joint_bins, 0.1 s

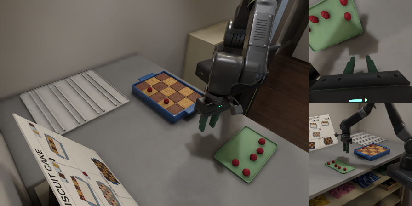R joints -44 44 85 0 51 -44, 475 305 926, 0 -1 -100, 100 -5 0, 34. Torso joints 487. Base. Camera 885 628 1419, -40 -66 -64, -87 49 4

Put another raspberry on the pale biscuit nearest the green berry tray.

120 133 120 128 131 136 79 128 128 128 128
